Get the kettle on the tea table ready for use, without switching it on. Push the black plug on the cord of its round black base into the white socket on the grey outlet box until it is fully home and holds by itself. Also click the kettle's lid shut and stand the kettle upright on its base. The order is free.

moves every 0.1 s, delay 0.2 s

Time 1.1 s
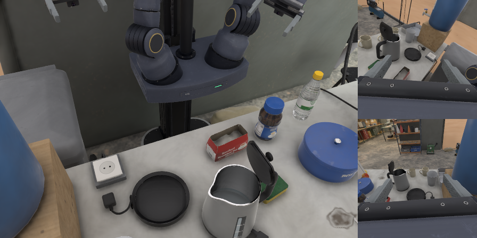C547 R441585421548524416413499450110e480560510 L566604445441533427420480556110e577567560

hold
L500499499
L502496494498499499500
L506492485495498498500
L510487475493496496500
L513482466490494495500e507491482
L516477459488492494500e508490476
L520475451487490493500e512490471
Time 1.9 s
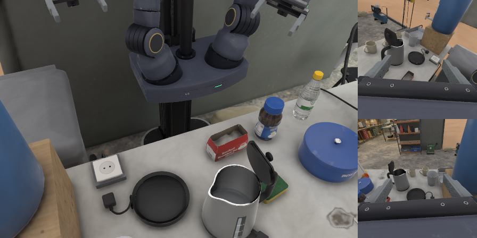C547 R441585421548524416413499450110e480560510 L568601439444531423417486555110e579566557

L522473445486489492500e515490466
L525474441487487491500e516491462
L527478439489485491500
L528483437492483492500
L527491436496482492500
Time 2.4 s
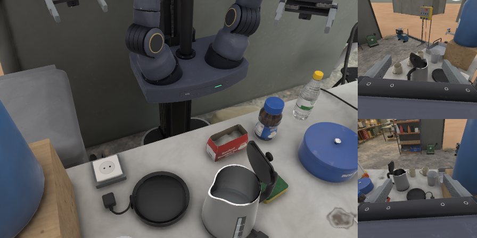C547 R441585421548524416413499450110e480560510 L580588412463518409409510539110e586560540

L526502440500482493500
L523514444505483494500e518506447
L518526450511486495500e519511448
L513538457516488497500
L503545465519492499500
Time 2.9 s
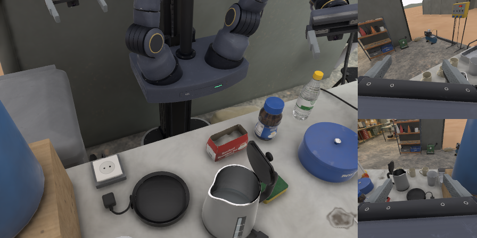C547 R441585421548524416413499450110e480560510 L593587379495517402404525509110e596560513

L493552473522497501500
L486557480524501502500e510523455
L479554488524505503500e506522460
L473549495522508505500e506522465
L472544500520509506500e506522469
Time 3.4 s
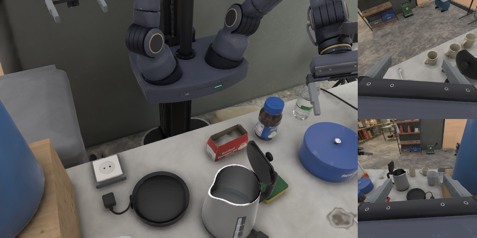C547 R442585421548524416413499450110e480560510 L594613360506553415403524508110e604570486

L473536504517510506500e504520475
L474528506514510506500e503518479
L478521506511509505500e502515484
L484514505507507504500e501511489
L491507504504504503500e501506494
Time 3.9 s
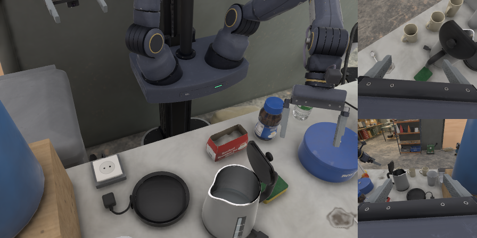C547 R441585420548524416413499450110e480560510 L580635360486578440405507531110e606581471

hold
hold
L500499501
hold
hold
hold
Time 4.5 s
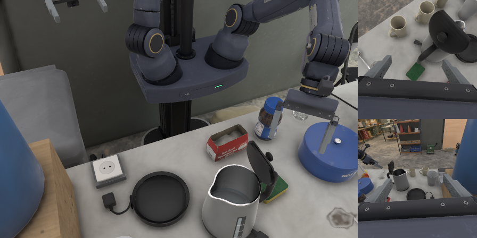C547 R441585421548524416413499450110e480560510 L575639361479582447407500537110e607584468

hold
L500498502
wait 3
L489500497500500500460
L477500492500500500460
L470499489500500500460
L470499488
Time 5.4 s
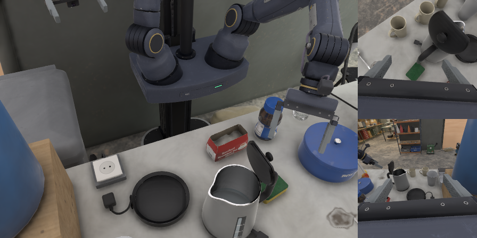C547 R442585421548524416413499450110e480560510 L574639360479582447407500537110e606584467

L472499488500500500460
L474499488500500500462
L475499488
L474500487
L472502485
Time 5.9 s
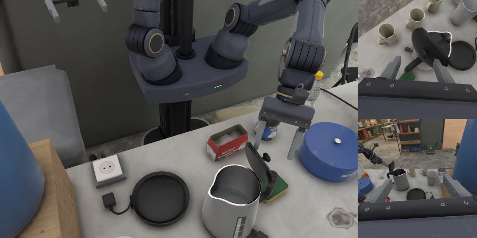C547 R441585420548524416413499450110e480560510 L557639352479582447407500537056e594588456

L470506484
L469514484
L473521486
L483526491
L493527497e495508494
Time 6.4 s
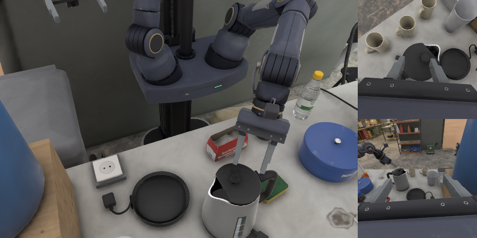C547 R441585420548524416413499450110e480560510 L542643344479582447407500537054e584593448

L499523500
L500517502
L501513502
L501515502
L501515502
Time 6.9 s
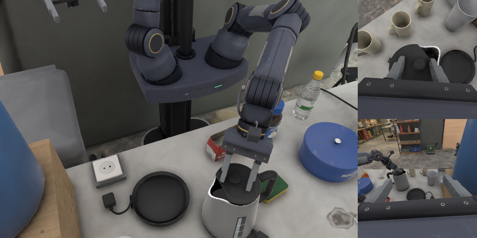C547 R441585421548524416413499450110e480560510 L537655341479581446407500537054e581598445

L501514501
hold
hold
L501501502503498500500
L503488503502496500500
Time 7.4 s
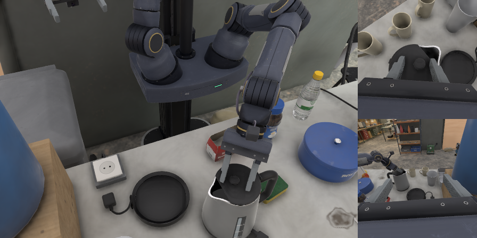C547 R441585421548524416413499450110e480560510 L537656342479581445407501537054e581598445

L506473506500492501500
L510465511499489501500
L517478517498486500500
L523497522498484499500
L527506524497483499500
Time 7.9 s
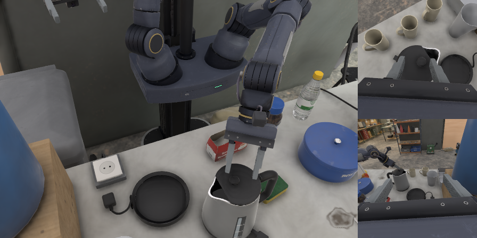C547 R441585420548524416413499450110e480560510 L541645344487581442403501524054e580591448

L527508525497483499500e496474523
L527508525498483499500e491477521
L525509523498483500500
L524515521497483500500
L522522517497484499500
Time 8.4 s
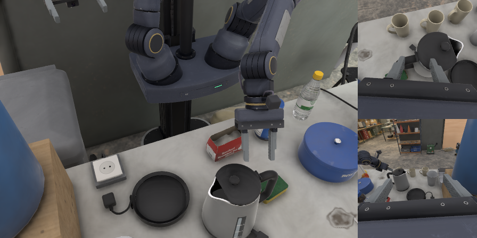C547 R441585420548524416413499450110e480560510 L556650358509578438401503489054e578576462

L518532511498485499500
L514540506498486499500
L509536502499490499500
L505525501499493500500
L503512501
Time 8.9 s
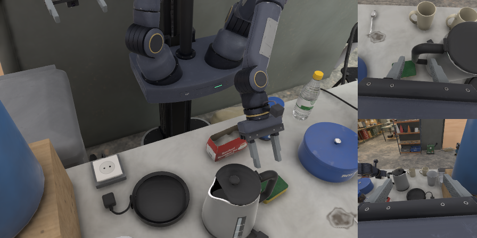C547 R441585420548524416413499450110e480560510 L565667363527575439407504464054e568577459

hold
hold
L504507495
L507515488500501500500
L509519484
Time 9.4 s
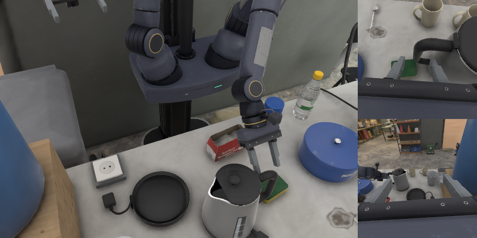C547 R441585421548524416413499450110e480560510 L566671363528574439408503461054e566578458

L508519484
L507518486
L506514489
L503507494
hold
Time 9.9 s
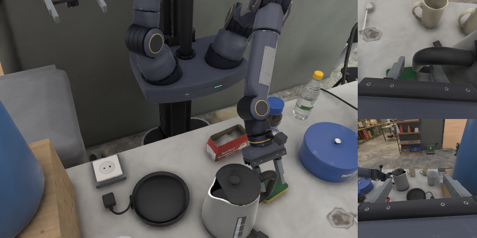C547 R441585420548524416413499450110e480560510 L570682354528575440408504462054e567589449

hold
L501499502
L501499501500500500460
L501499501500500500460
L500499501500500500460
hold
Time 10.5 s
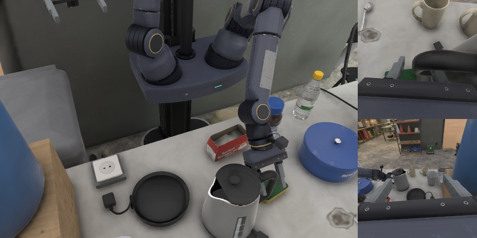C547 R441585420548524416413499450110e480560510 L571682353528575439408504462054e567589448

L500499502499500500460
L501499502499500500469
hold
L500499501
L501497501
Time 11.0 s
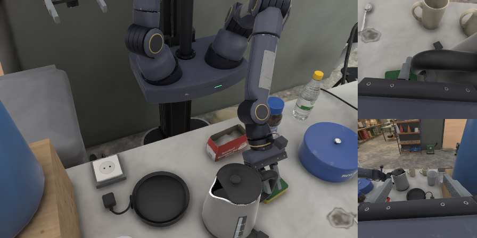C547 R441585420548524416413499450110e480560510 L570682353529574439408504462023e566589448

L500488501499500502500
L499476501499500504500
L489467499497503506500
L477467498495506508500
L461474500496510508500e500488509
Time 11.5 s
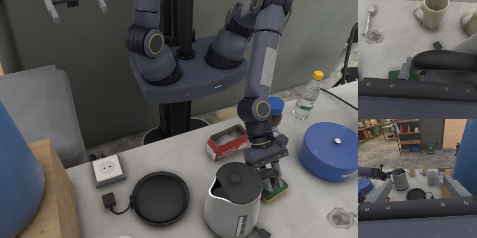C547 R441585420548525416413499450110e480560510 L570676353529575440407506463024e569587450

L451485501498513506500
L446493500498515505500
L447496500498515505500
L447495500498516505500
L447495501499515506500
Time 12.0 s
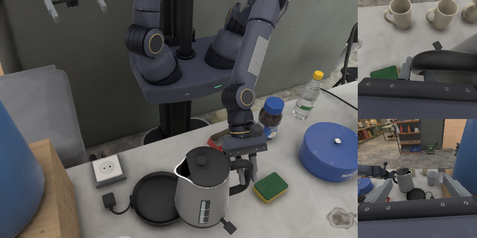C547 R441585420548524416413499450110e480560510 L548671353514575435401504483024e566584452

L449497502499515506500
L454498502499514506500
L470504502500509505500
L484508502
L495506502500501505500
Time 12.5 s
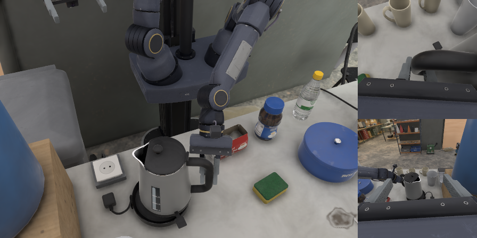C547 R441585420548524416413499450110e480560510 L521672352495574433401504511024e561588449

hold
L500496503501500508500
hold
L500496502500500508500
L500496503500500506500
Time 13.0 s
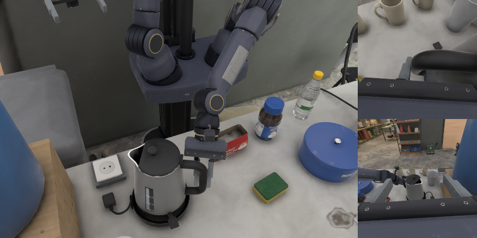C547 R441585420548524416413499450110e480560510 L519675352493575434401501513024e560591447

L500496503
hold
L499500502
L500503501500500503500
L501504502500500501500
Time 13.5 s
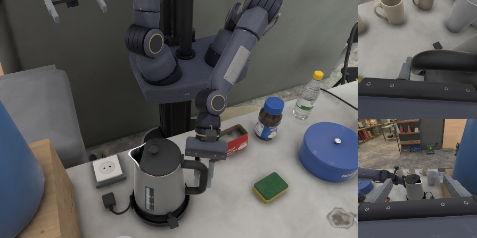C547 R441585420548524416413499450110e480560510 L519675352492574434401501513024e560591447

L500503502500500502500
L500500503500500504500
hold
hold
hold
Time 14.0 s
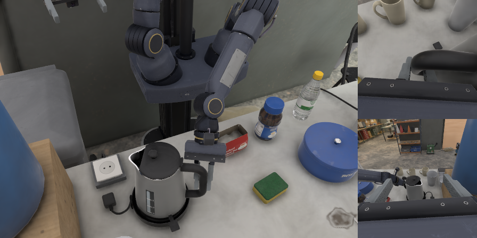C547 R441585420548524416413499450110e480560510 L519678352494574433401504512024e558592447

R501511493503501501460 L500501501500500498531
R502524484506501503460
R502536476508501504460
R503544471510502505500
R503547469511503505467
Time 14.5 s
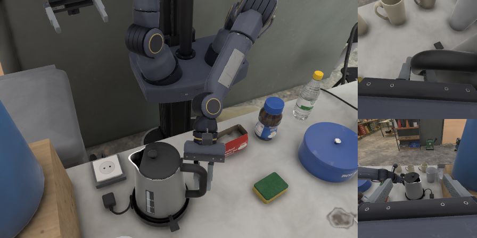C547 R442592415546531417413499451105e479560508 L519678351496574433401506512029e557592446

R503545470511503505500 L501499504
R502546469511502505500 L501491510
R502546469510502506500 L502482518
R502546470510503506500 L503474524e503473520
R503545471511503505500 L505470527
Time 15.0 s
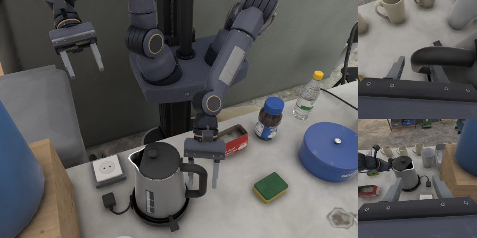C547 R443621396539553424411501455064e466555494 L519675355496574433401505512055e558588449

R502545469511503505500 L511465525
R502545469511502505500 L518464520
R503546469511502505500 L526463516
R502544470510503506500 L528465512
R502544470510503506500 L524471509
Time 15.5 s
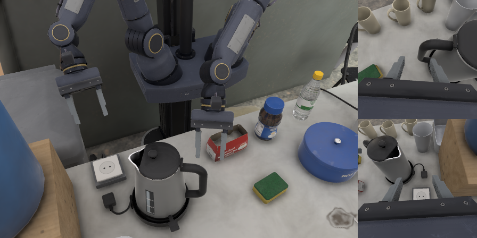C547 R444644380531569435409502458064e453556479 L525659366496574433401505512055e564576460

R502545469510503505500 L518479507
R503545471509503504500 L508489503
R505547473507502504500 L503495502
R506547476504501503500
R506546479
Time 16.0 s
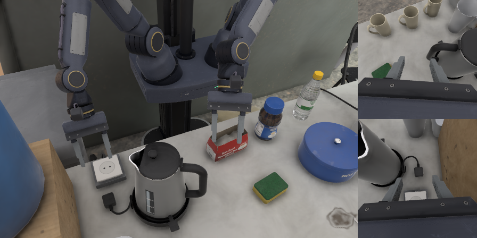C547 R446669364522582448407501462064e437565454 L534647369496574433401505513055e575570468

R505537484
R504526490
R502513496
R501503500
hold
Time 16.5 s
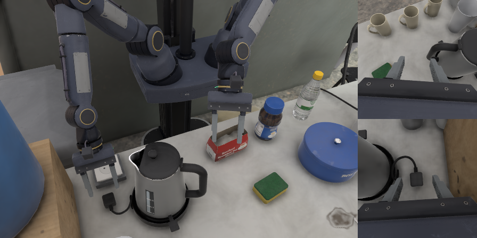C547 R449689354520584450407500462064e432578434 L534648369496574433401505512055e575570468

hold
hold
hold
R500497502
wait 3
R503508498500499500500
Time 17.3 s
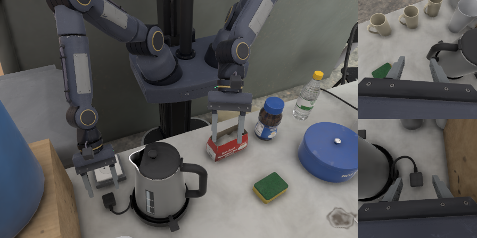C547 R449689354520584449407500463064e432579433 L534648369496574433401505512055e575570468

R506518495
R505521495500499500500
R503518498500499500500
R501515500
R501513501
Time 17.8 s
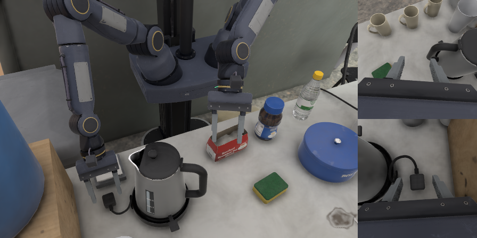C547 R450696352521584450408500461064e430584429 L534648369496574433401505512055e575570468

R501508501
hold
hold
hold
R500499502500500500460
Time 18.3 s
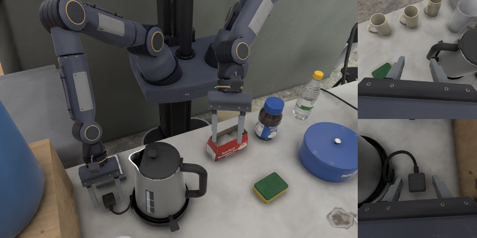C547 R450702352521584450408500461064e428588426 L534648369496574433401505512055e575570468

R500499502500500500460
R501499501500500500460
hold
hold
R500499501500500500460
R500498501500500500461
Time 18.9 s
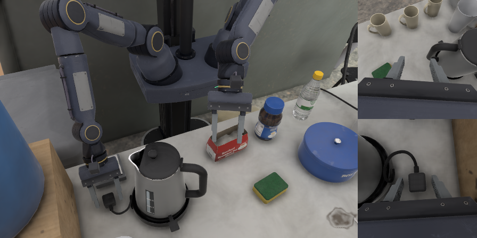C547 R450702352521584450408500461053e428588426 L534648369496574433401505512055e575570468

hold
R500492501
R500480502
R500471508e506480517
R497469518
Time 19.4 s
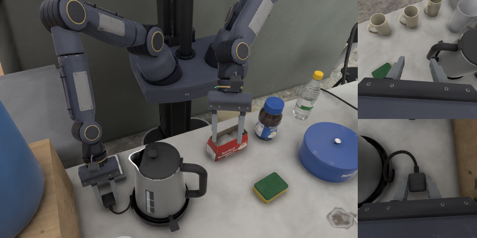C547 R450701352521584450408500461035e428587426 L534648369496574433401505512055e575570468

R493476531
R490487543499501500500
R489496548
R489498550
R492502540
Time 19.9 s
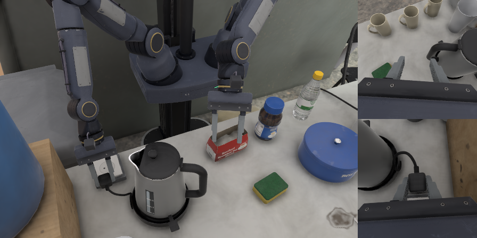C547 R447689364521584450408500462035e428577441 L534648369496574433401505512055e575570468

R495508526
R497509513
R499505506
R500500503500501500500 L501499501
hold
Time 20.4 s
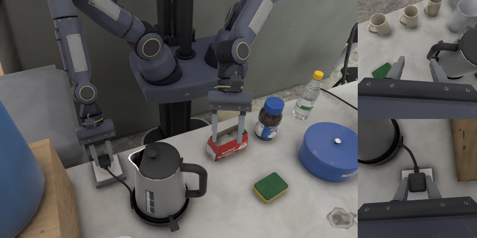C547 R443692381520584450408500462035e419577453 L534648369496574433401505512055e575570468

hold
R500503502
R500507502
R501509502
R501507501
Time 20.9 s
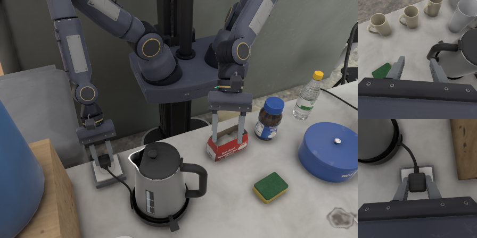C547 R443693382520584450407500463035e417579452 L534648369496574433401505512055e575570468

R499504501500500500500
hold
hold
R500505501
R500509501
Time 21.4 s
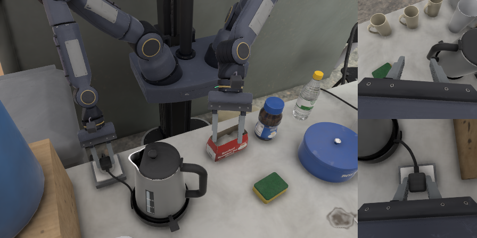C547 R444696382521584450407500462035e416581451 L534648369496574433401505512055e575570468

R500512501
R500512501
R500515501
R499518501
L499500500
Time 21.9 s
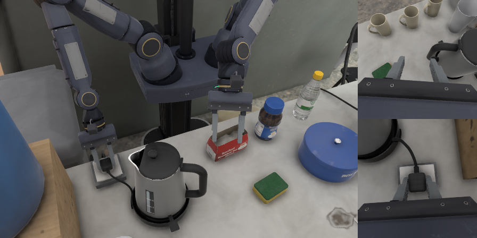C547 R444698382520584449408499462035e413584450 L535647369496574433401505512055e575570468

hold
R500510501
R500505501
R500501501
R500497501
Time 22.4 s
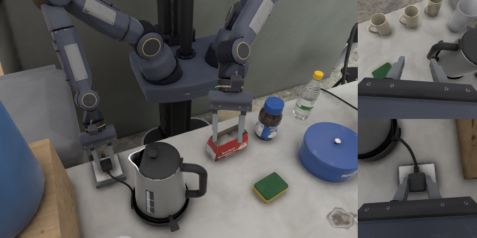C547 R444699382520584449407499462035e413584450 L535648369496574433401505512055e575570468

R500496501
hold
hold
L501499502
R500496501500500500529
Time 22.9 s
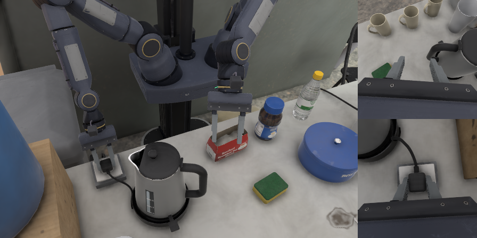C547 R444699382520584450407500462035e414583450 L534648369496574433401505512055e575570468

hold
hold
hold
hold
R501500501
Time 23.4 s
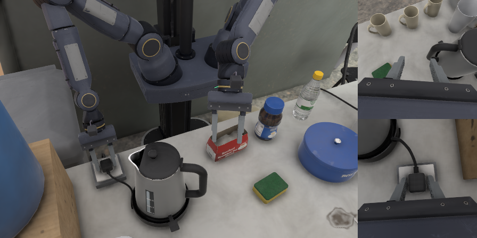C547 R443698382520584450407500462051e414583450 L534647369496574433401505512055e575570468

R501498501
R501488501
R500476501
R501464502503500501500
R501458502505500502500
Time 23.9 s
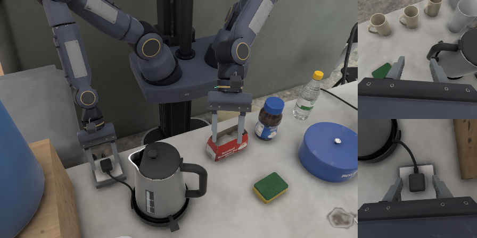C547 R443695382520584450407500462064e416581451 L534648369496574433401505512055e575570468

R500462501505500502500
R499475502504500502500
R499487502
hold
hold
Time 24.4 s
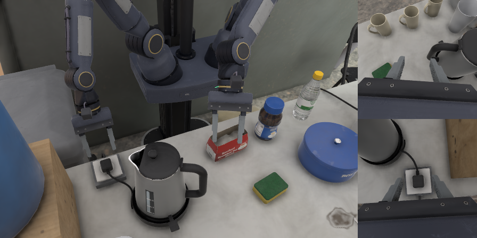C547 R443677382517588457407500462064e437564457 L534648369496574433401505512055e575570468

hold
hold
hold
hold
R501500501
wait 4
